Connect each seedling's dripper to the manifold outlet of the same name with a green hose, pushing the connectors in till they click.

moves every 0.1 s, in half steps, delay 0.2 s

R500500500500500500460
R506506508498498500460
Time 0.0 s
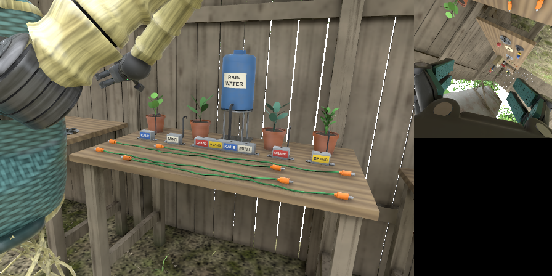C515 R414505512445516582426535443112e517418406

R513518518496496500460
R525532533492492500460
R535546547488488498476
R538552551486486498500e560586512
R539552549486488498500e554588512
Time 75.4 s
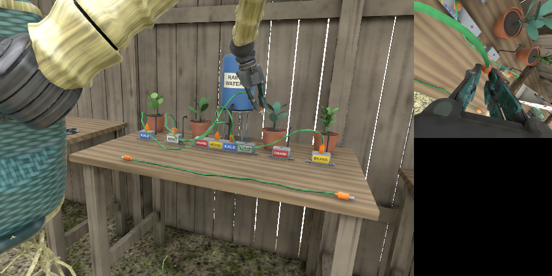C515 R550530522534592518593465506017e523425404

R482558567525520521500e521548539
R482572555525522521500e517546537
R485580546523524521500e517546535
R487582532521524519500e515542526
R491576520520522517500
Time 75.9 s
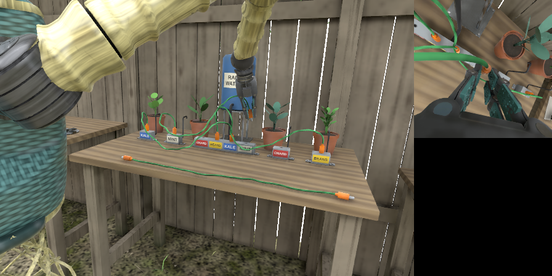C515 R545545540521591535597485481017e528437414

R494562508516518514500
R494546502512514510500
R496530500506508506500
R498518500502502502500
R500508500
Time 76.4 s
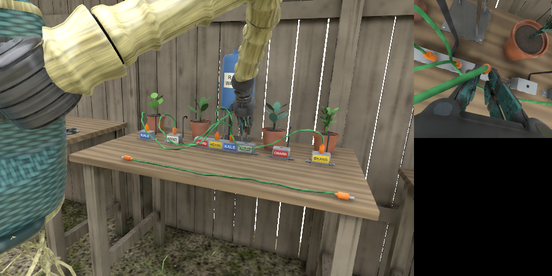C515 R543561544517588545593501463017e529442419

hold
hold
hold
hold
R500508500
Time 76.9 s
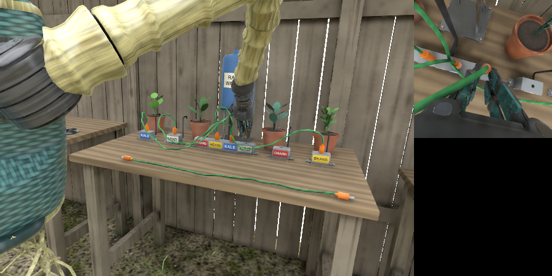C515 R543562544516588545593502463017e529443419

R500516498502500500500
R500520498
R500518500
R498514500e506512504
R498512500e506510502
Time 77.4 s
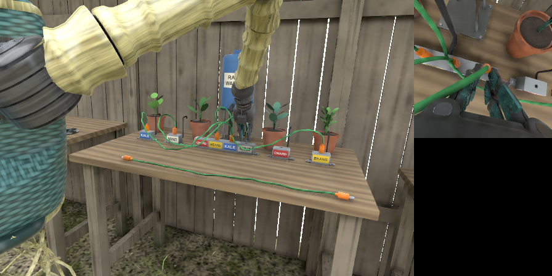C515 R543566544516587546593502463017e529444421

R500514500e502508504
R500516500e500508508
R498520502
R498528502496500502500
R500536502
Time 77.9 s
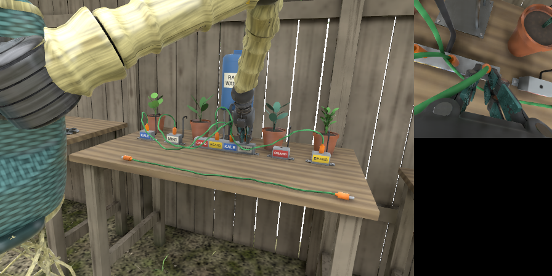C515 R543569544517587546593502463017e530445422

R500538502494500504500
R500544502
R500548502
R498540500492498504500
R500536500
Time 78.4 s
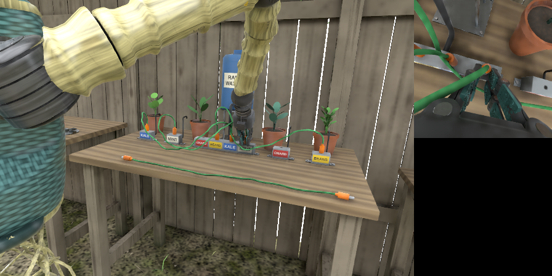C515 R543572544517587547593502463017e529446424

R498528500492500504500
R498516500494500502500
R498504498496500502500
R498494498498500500500e506502490
Re506502492
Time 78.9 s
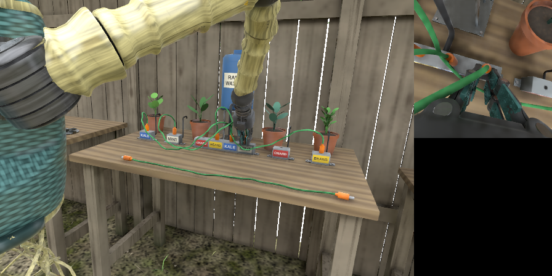C515 R543572544516587546593502463017e529446424

hold
R496492500
hold
R496494498502498500513
hold
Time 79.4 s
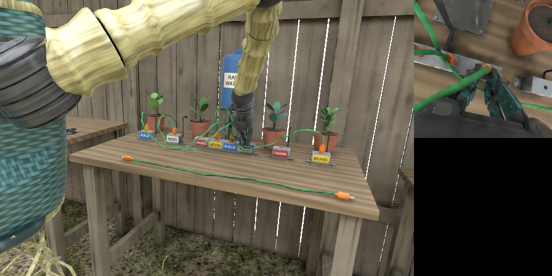C515 R543572544516588545593502462017e530447423

R498492498500500500500
hold
R500498500
R496484492
R491460480
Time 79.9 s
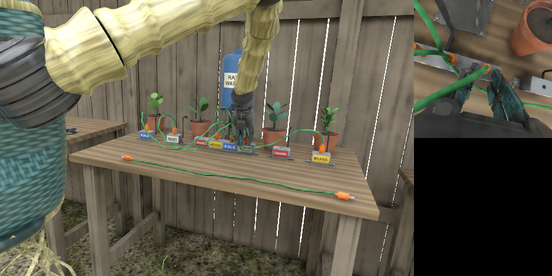C515 R543571544516588546593502463030e530446422

R487434466
R483418455e498450434
R489418452496496498500e500456428
R498426448492490494500e500464432
R508436444486484490500e502470434
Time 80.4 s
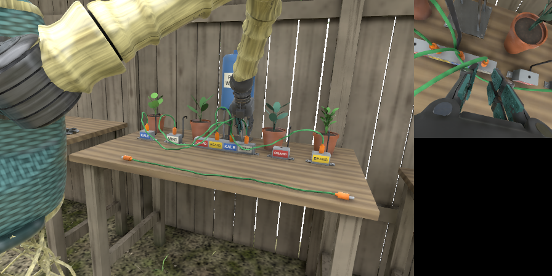C515 R540554534517588545593501464030e529435409

R516444436482480485500e502474436
R524454431481478481500e500478438
R532462427479476479500e500482442
R540470427477476479500e497482450
R544476427477478479525e495482456
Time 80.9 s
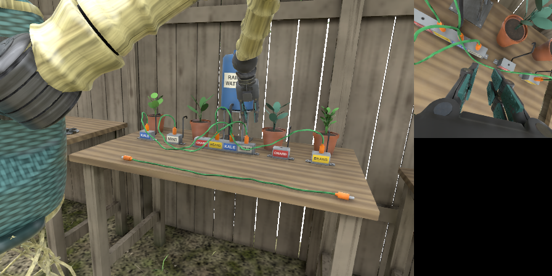C515 R545539517522591536597483483030e529428391

R546482427475480479500e493484462
R548484427473480479500e491484466
R550488429473480479500e491484472
R552492430473482479500e491484478
R552496430473484481500e490486484
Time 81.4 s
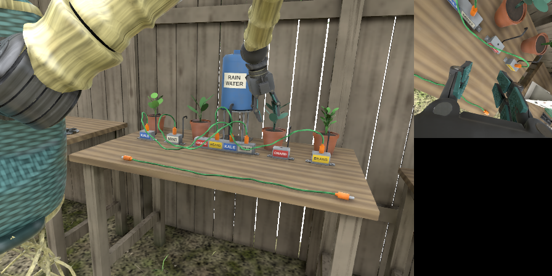C515 R558534497534592521593464508055e527423380

R552498432471484481500e488486488
R554500432469484481500e488486494
R554502434469484481500e490486498
R554504434468486483500e490488504
R554510434466486483500e492490508
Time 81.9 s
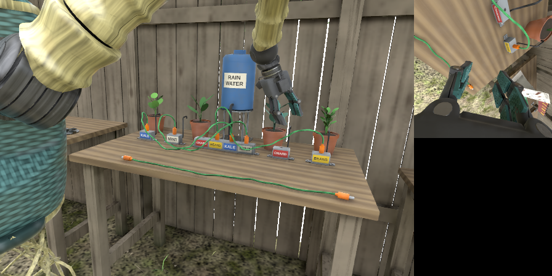C515 R572534479547588503583455533055e525420376

R552514436466486485500e494494514
R552516436466488485500e493494518
R550520437464488487500e495498524
R550528439464488487500e499502530
R548536441464488489500e503508538
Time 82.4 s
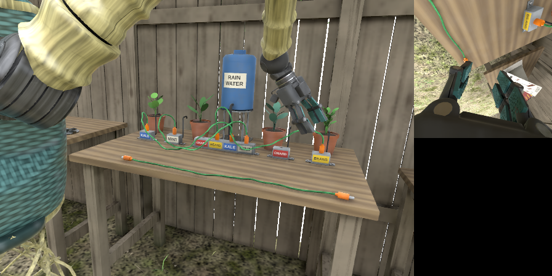C515 R586537461559579484571458557055e523418379

R546544445464488491500e507512546
R541552451464488491500e508520554
R535560457464488491500e512528562
R529568467464486493500e514536572
R523574473464488493500e514544580
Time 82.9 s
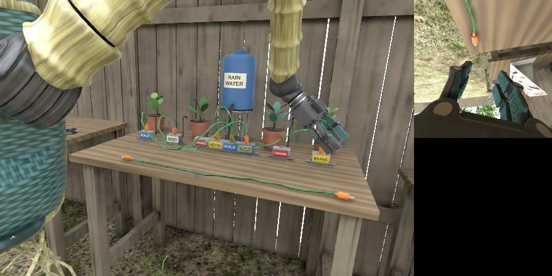C515 R598550447568566468561475575055e525423391

R515574482466488493500e511550584
R510568492468488495500e510550580
R504554498474490497500e506544566
R500542498482492497500
R500524500490494498500
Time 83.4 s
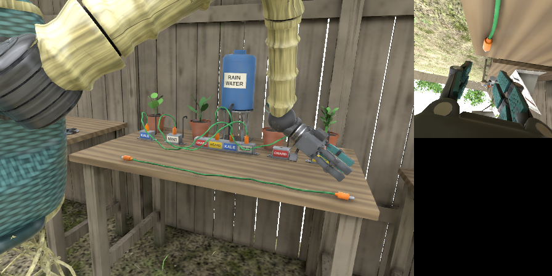C515 R602568443574552458551497586055e528435411

R500512500
hold
R498502500
hold
hold
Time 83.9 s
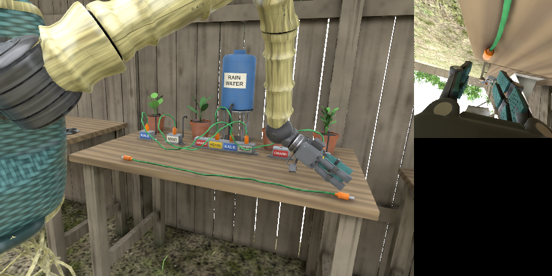C515 R602572443576550458549500587055e528438415

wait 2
R498510500500502500475
R498524500
R498532498e512524508
R498532498e512524506
R498526498
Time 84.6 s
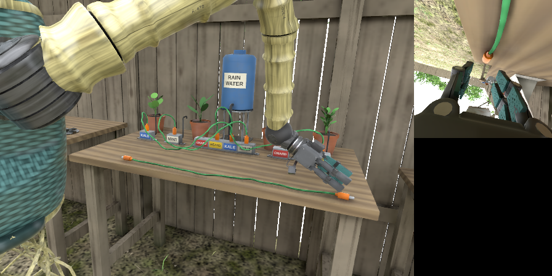C515 R602576443575550457549500587031e530442417

R500518500
R500510500
R500506500
hold
hold
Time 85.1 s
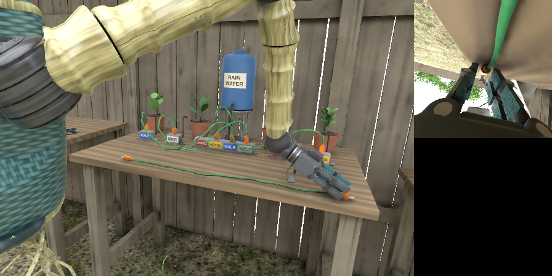C515 R602581442575550457549500587030e531445419

R498500500500500500470
hold
hold
hold
hold
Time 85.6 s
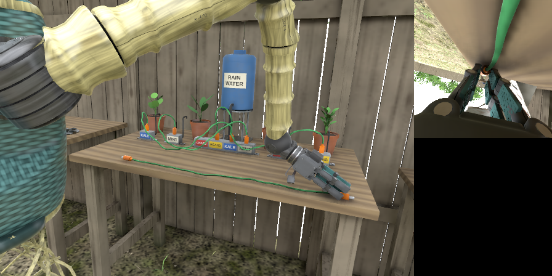C515 R602582442575550457549500587018e531445419

hold
R500486502502502500500
R500470502504502500500
R498452502512506502500e497462458
R496440504522508503500e498454436
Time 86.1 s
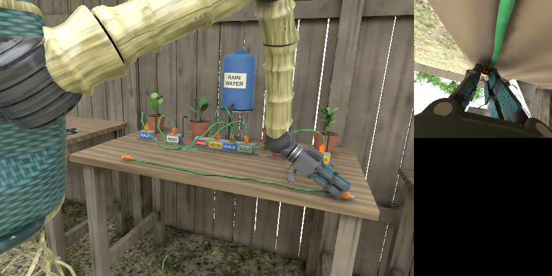C515 R602579443575550457550499587017e530443418

R496430510530512503500e494446424
R493428518534514505500e492450422
R491428530536514505500e492454424
R491432536536512505500e494464430
R489438544536512507500e496474438
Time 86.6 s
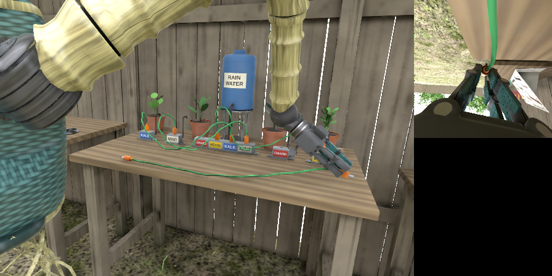C515 R600561447569564465560478577017e529430398

R486448552534512509500e499484450
R486456560534512509500e501494460
R486462564536514509500e505500466
R484470566536514509500e507504472
R482474567536512511500e509508480
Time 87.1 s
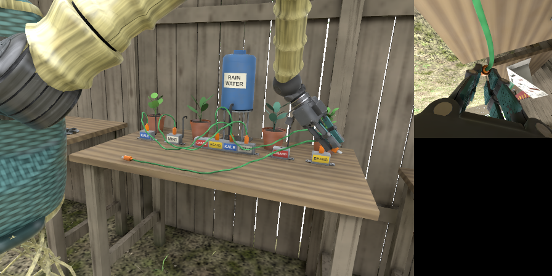C515 R597547461560577481570460559017e528426385

R482482571534512513500e512514484
R482484573534514513500e514518490
R482490573534514515500
R482494573534514517500
R482496573532514517500
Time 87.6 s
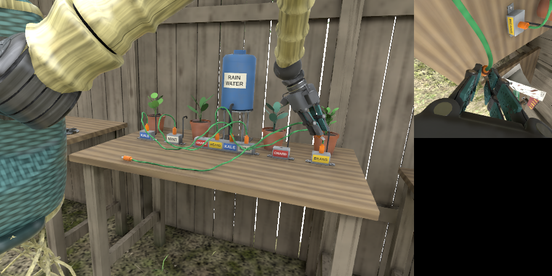C515 R592542481549587499582454535017e531430383

R480498575532516517500e518528509
R480502577530516517500e518530513
R482506575529518519500e515530518
R480508575529518519500e515532522
R480510577527518519500e515532524
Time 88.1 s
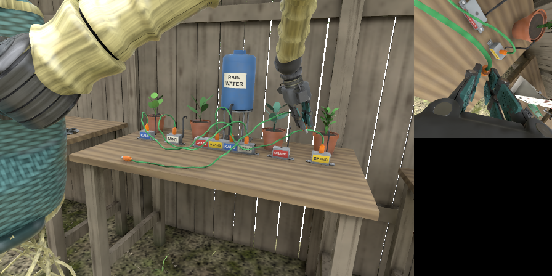C515 R588542501536592518592462509017e535437387

R480516575527520521500e513534530
R478524575525522521500e511534532
R480534571525522519500
R482542565525522519500
R484550552523522519500
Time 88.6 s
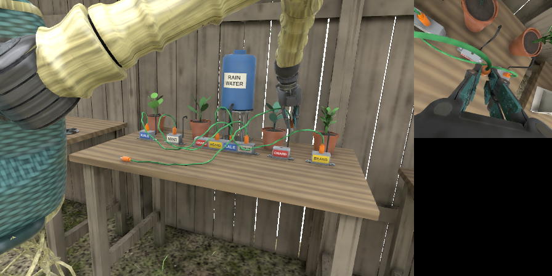C515 R583547521524591534597481483017e539445396

R487554536521522519500
R491548522518518515500
R494538510512514510500
R496526502e508518500
R498516500502502502500e506512498
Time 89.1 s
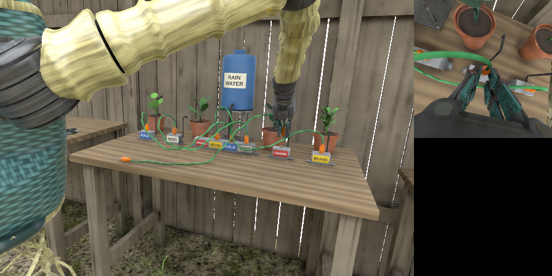C515 R580560530519587546593499463017e541453401

R498508500e502504500
Re500502500
hold
hold
hold
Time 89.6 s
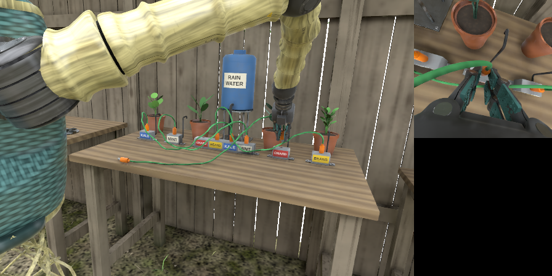C515 R580562531518587547593501462017e542455401

hold
hold
hold
hold
R498508500502500498500
R498516500
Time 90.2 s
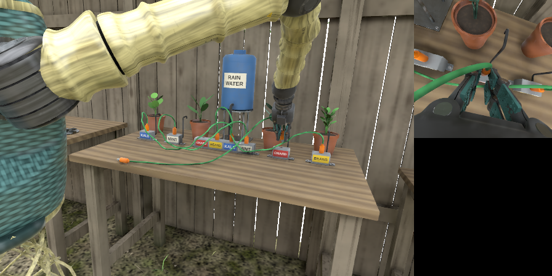C515 R580562531518587547593501462017e542455401

R498520500
R498518500
R498516500
R498512500
R498512500
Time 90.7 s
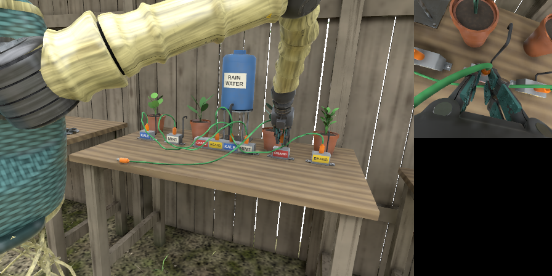C515 R580567530519586547593500462017e541456403

R498514500
R500520500
R500528502498500502500
R500536502496500502500
R500540502494500502500e506526514
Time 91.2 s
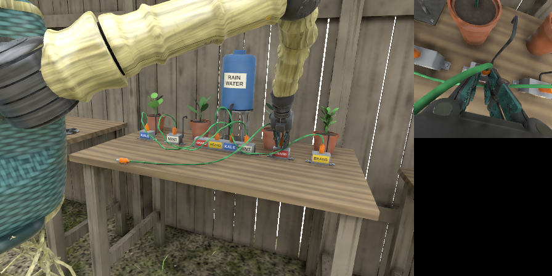C515 R579570530519586548593500462017e542457405

R500544500
R500544500492500504500
hold
R500542500
R500530500492500504500
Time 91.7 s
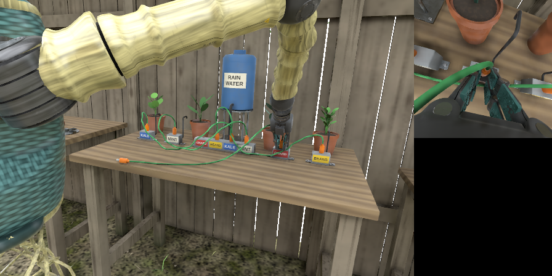C515 R579572531520585548593500462017e542458405

R500518500494498502500
R500506500496498502500
R498496498498500500500
R498494500
R498494500500500500500
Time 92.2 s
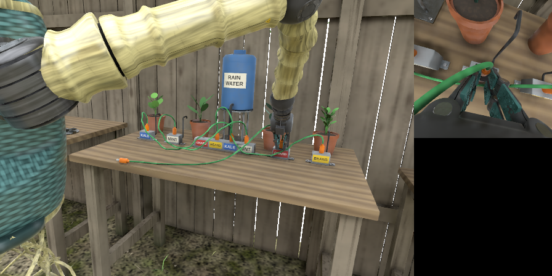C515 R580572531519586548593500463017e542457405

hold
hold
R498494500500500500513
hold
hold
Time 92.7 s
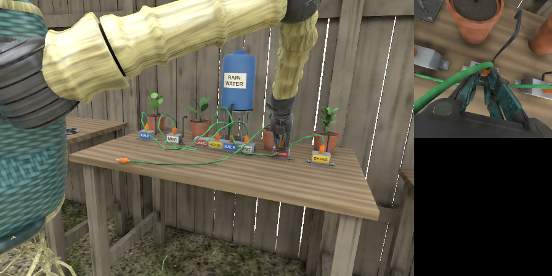C515 R580571531519586547593500462017e542457405

hold
R498494494
R494474484
R487448472e497468458
R481424459e496456440
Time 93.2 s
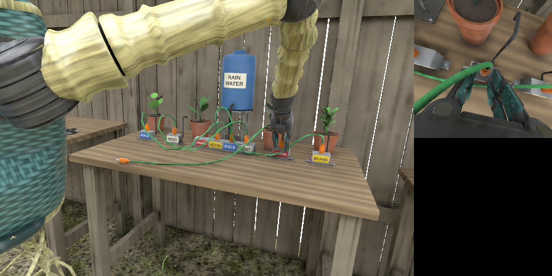C515 R579570530519586547593500462030e541455402

R471414453500502502500e490446434
R457414453500506506500e484440433
R437424456498512512500e478442443
R417436462497518518500e475444455
R403448469497522524500e475450467
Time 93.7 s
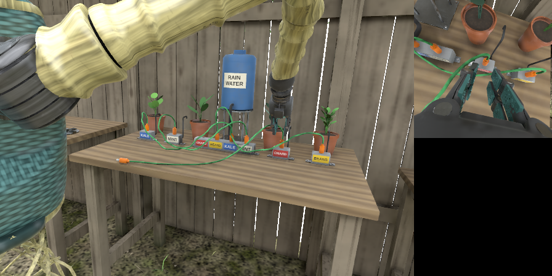C515 R572549518518586547591503459030e538440386

R397460475497524528500e475456477
R391470481497524530500e476464483
R388478485495522530500e482472487
R386482485495520530525e486478492
R388486487495520532500e490484494
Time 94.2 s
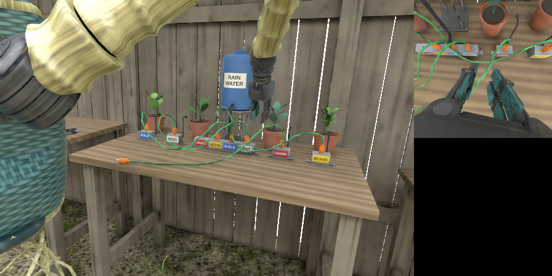C515 R545537511508590543578522441030e531428379

R386490489493518534500e494492498
R386492493493516534500e498498500
R388494495491516534500e500502504
R386494495491514534500e504506510
R386498495489514534500e506510514
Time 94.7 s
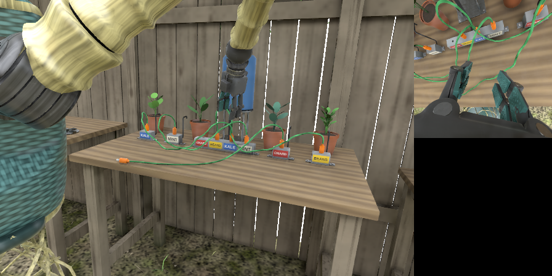C515 R515534508489592539557538427055e528425379

R388500495487512534500
R390502497487510534500
R388504497485510536500
R388506497485510536500e515526534
R390510497483510534500e517530539
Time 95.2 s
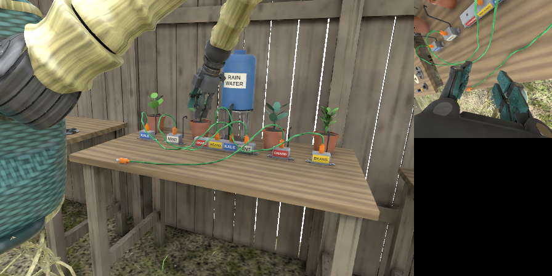C515 R485534506467589532536543417055e529427385

R392516497481510531500
R392520497481508531500
R392524497481508533500
R396530497481508531500e520554557
R400540497479508531500
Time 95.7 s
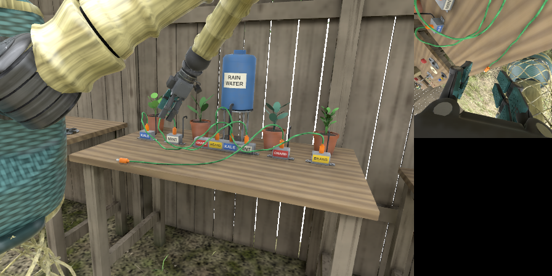C515 R456537505444580522516536408055e531433398

R404548499479508531500
R410560499479510531500
R420572500477510529500
R436582500477508527500
R454584501479508527500e527624547
